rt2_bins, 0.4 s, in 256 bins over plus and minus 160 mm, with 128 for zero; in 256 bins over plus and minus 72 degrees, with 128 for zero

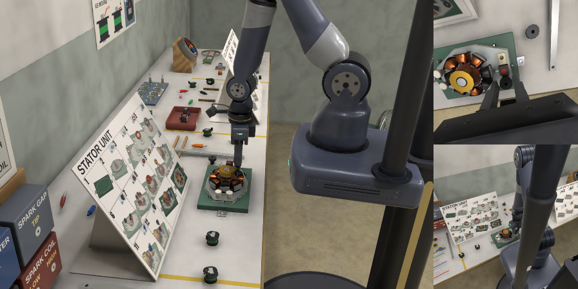R 328 -18 865, 0 0 -100, 20 -98 0, 31. Base. Camera 148 1086 1483, 19 -87 -46, -97 -22 2

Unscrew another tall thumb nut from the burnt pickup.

0 128 128 128 128 128 218 207 128 128 128
